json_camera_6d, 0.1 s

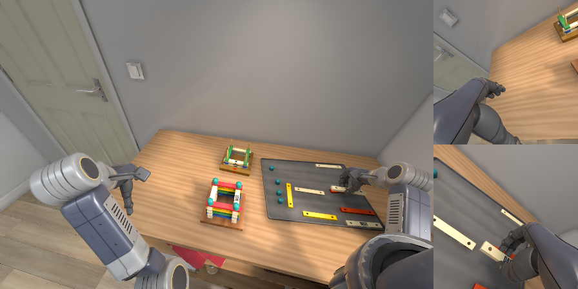R 512 174 657, 0 77 64, 17 -63 76, 13, tips 15 33 124, 24 61 125, 6 60 125, -10 42 57, -22 41 51. L -244 142 493, 0 77 64, 13 63 -77, 96, tips 15 12 123, 21 -106 124, 4 -106 125, -13 -107 122, -28 -104 102. Base. Camera 627, 0 -77 -64
{"right": {"position": [0.512, 0.174, 0.657], "rotation": [-0.986, -0.102, 0.131, 0.166, -0.628, 0.760], "gripper": 0.013, "thumb": [0.015, 0.033, 0.124], "index": [0.024, 0.061, 0.125], "middle": [0.006, 0.060, 0.125], "ring": [-0.010, 0.042, 0.057], "little": [-0.022, 0.041, 0.051]}, "left": {"position": [-0.244, 0.142, 0.493], "rotation": [0.992, -0.079, 0.100, 0.127, 0.631, -0.765], "gripper": 0.096, "thumb": [0.015, 0.012, 0.123], "index": [0.021, -0.106, 0.124], "middle": [0.004, -0.106, 0.125], "ring": [-0.013, -0.107, 0.122], "little": [-0.028, -0.104, 0.102]}, "base": [0.000, 0.000, 0.000]}

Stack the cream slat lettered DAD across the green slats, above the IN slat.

{"right": {"position": [0.462, 0.152, 0.665], "rotation": [-0.983, -0.114, 0.144, 0.184, -0.625, 0.759], "gripper": 0.000, "thumb": [0.017, 0.052, 0.118], "index": [0.022, 0.053, 0.123], "middle": [0.006, 0.051, 0.121], "ring": [-0.010, 0.042, 0.057], "little": [-0.021, 0.041, 0.051]}, "left": {"position": [-0.243, 0.142, 0.494], "rotation": [0.992, -0.079, 0.100, 0.127, 0.631, -0.766], "gripper": 0.096, "thumb": [0.015, 0.012, 0.123], "index": [0.021, -0.106, 0.124], "middle": [0.004, -0.106, 0.125], "ring": [-0.013, -0.107, 0.122], "little": [-0.028, -0.104, 0.102]}, "base": [0.000, 0.000, 0.000]}
